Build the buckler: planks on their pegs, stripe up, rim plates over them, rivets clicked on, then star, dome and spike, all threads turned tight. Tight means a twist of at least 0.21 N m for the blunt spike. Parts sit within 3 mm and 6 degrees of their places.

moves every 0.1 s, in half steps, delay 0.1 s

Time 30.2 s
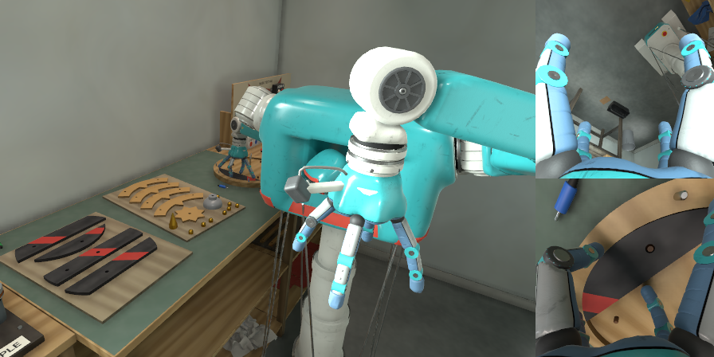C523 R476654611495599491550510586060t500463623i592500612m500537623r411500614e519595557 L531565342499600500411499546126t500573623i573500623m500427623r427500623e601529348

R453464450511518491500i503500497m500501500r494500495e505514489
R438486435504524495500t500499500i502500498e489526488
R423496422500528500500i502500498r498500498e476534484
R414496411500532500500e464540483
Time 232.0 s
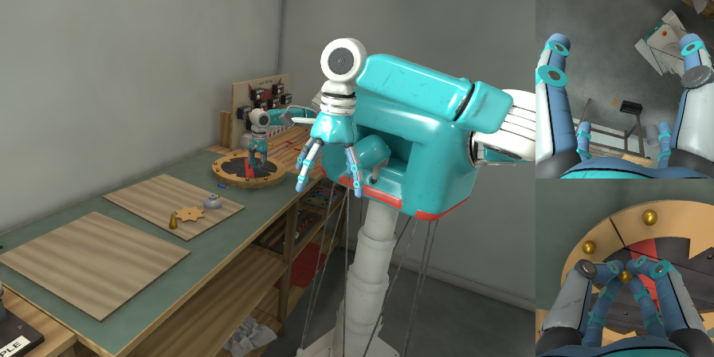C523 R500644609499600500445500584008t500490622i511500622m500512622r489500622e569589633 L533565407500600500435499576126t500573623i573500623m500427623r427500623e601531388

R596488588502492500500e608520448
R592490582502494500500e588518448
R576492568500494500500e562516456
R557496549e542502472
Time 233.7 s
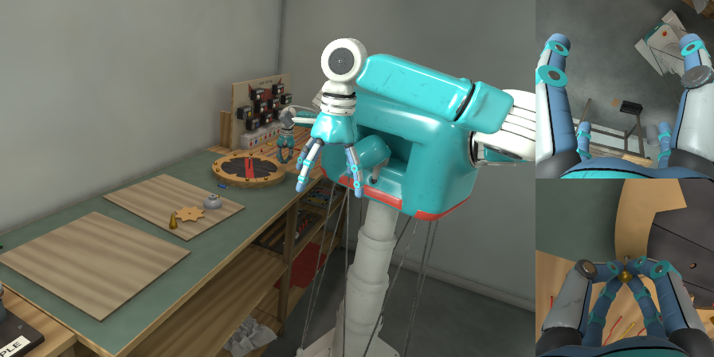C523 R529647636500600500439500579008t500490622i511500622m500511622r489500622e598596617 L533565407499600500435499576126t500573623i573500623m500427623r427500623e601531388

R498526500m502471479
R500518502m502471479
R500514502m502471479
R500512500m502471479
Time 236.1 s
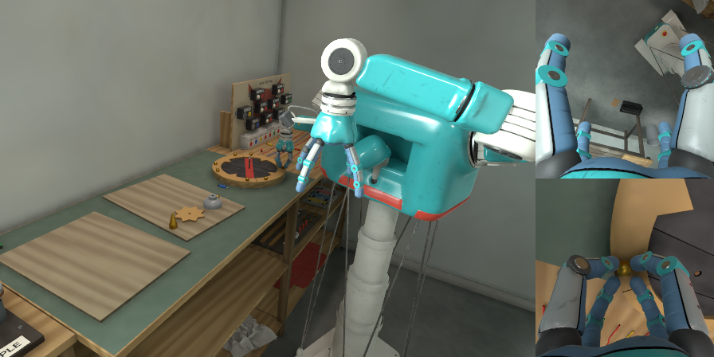C523 R528651636499600500439499579021t500483623i517500623m500517622r483500623e598598616 L533565407499600500435499576126t500573623i573500623m500427623r427500623e601531388

hold
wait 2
Rt500505500i495500500m500495500r505500500
hold
Rt500505500i495500500m500494500r505500500
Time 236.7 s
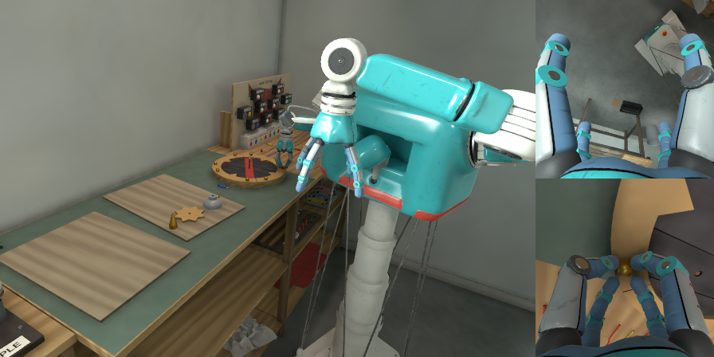C523 R528651636499600500439499579021t500483623i517500623m500518623r483500623e598598616 L533565407499600500435499576126t500573623i573500623m500427623r427500623e601531388

Rt500505500i494500500m500494500r506500500
Rt500505500i495500500m500494500r505500500
Rt500502500i499500500m500494500r506500500
Rt500505497i492500495m500492495r508500495
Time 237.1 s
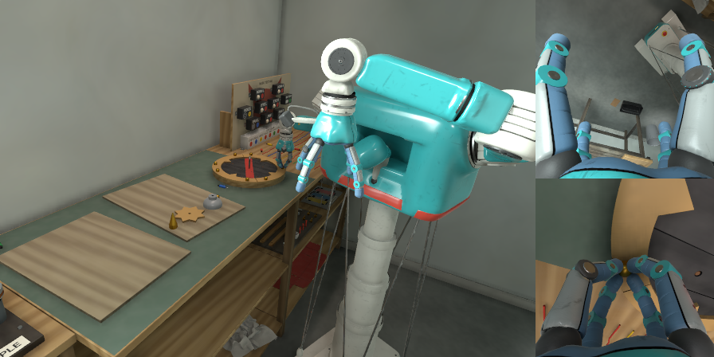C523 R528651636499600500439499579010t500488624i512500624m500512624r488500624e598598616 L533565407499600500435499576126t500573623i573500623m500427623r427500623e601531388

Rt500515490i477500485m500477484r522500485
Rt500524482i466500472m500467471r532500472
R500500500t500518488i475500482m500475481r524500482
R500502500t500511493i480500487m500480487r519500487
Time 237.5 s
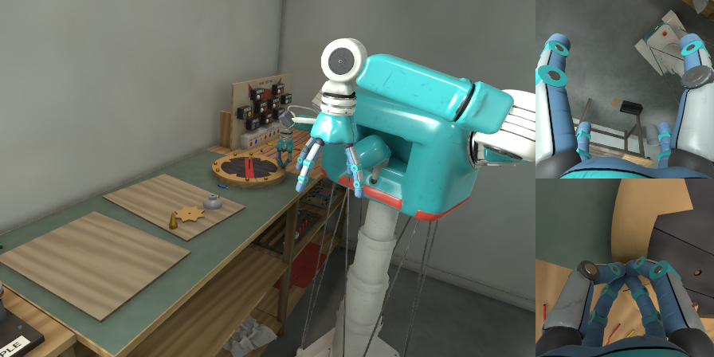C523 R528651636499600500439499579002t500492621i510500622m500508622r492500622e598598616 L533565407499600500435499576126t500573623i573500623m500427623r427500623e601531388

R500506500t500507496i486500492m500486492r513500492
R500510500t500503499i492500496m500493496r507500496
R500516500t500502499i493500497m500494497r506500497
R500520500498500498500
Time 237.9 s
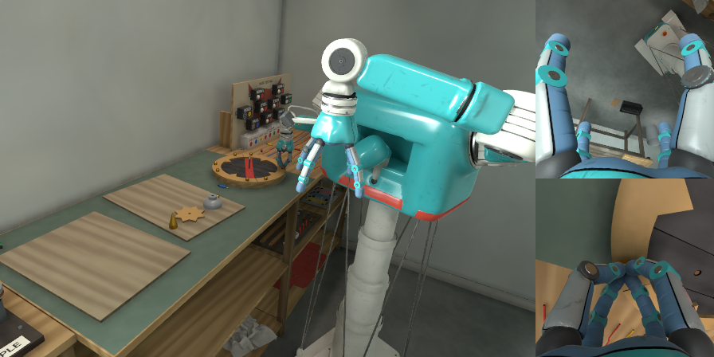C523 R528651636499600501439499579003t500492622i510500622m500508622r491500622e598598616 L533565407499600500435499576126t500573623i573500623m500427623r427500623e601531388

R500524500
R500530500
R500532500
R500536500
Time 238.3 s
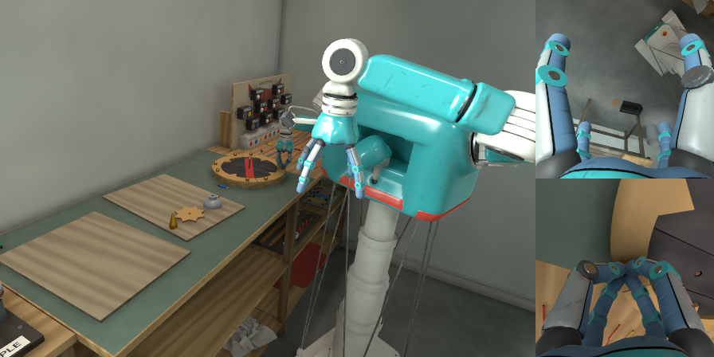C523 R528652636499600501439499579003t500492621i510500622m500508622r491500622e597598616 L534566406499600500435499576126t500573623i573500623m500427623r427500623e601531388

R498502502498500500500
hold
hold
R500504500
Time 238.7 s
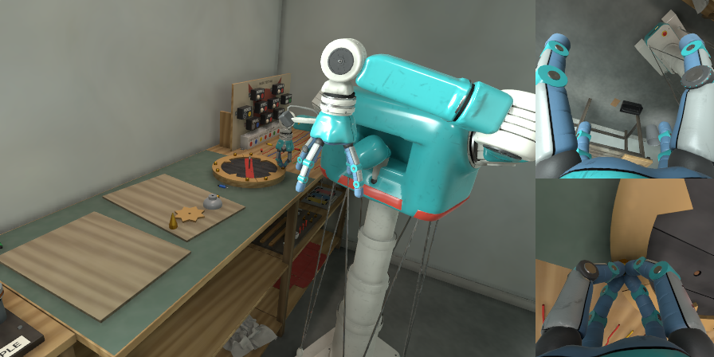C523 R528651636499600500439500579003t500491622i510500622m500508622r491500622e598598616 L533565407499600500435499576126t500573623i573500623m500427623r427500623e601531388

hold
hold
R500492498498502498500i494500497m500495497r506500497
R498478496t500498500i499500499m500500499r501500499
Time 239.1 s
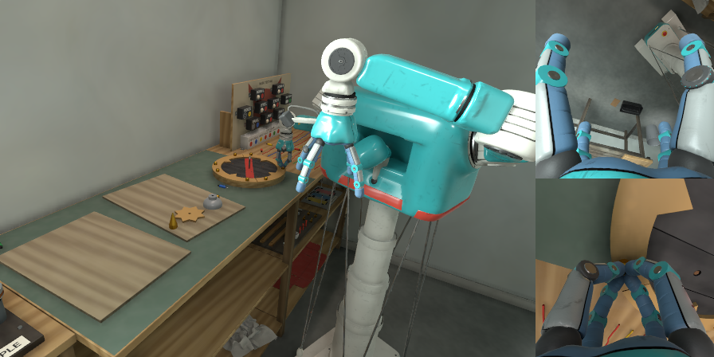C523 R528651636499600500439500579003t500492622i509500622m500508622r491500622e598598616 L533565407499600500435499576126t500573623i573500623m500427623r427500623e601531388

R485466487t500492501i507500500m500508500r493500500
R468464475t500489502i511500502m500512502r488500502e473502514
R448476458500502500500t500491502m500511502e453518516
R433492448500506500500i507500501r493500501e437528518
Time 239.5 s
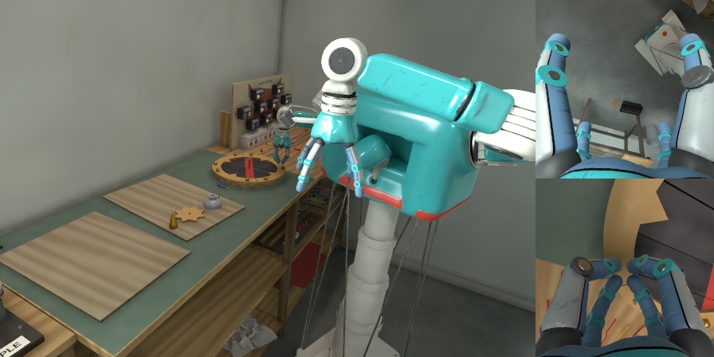C523 R523645632500600500440500580017t500484623i515500622m500515622r485500623e595597619 L533565407499600500435499576126t500573623i573500623m500427623r427500623e601531388

R420498437500506500500e421536515
R412498429500506500500t500499500e407532516
R411498425500506500500e404512522
R419500427500506500500e408494528
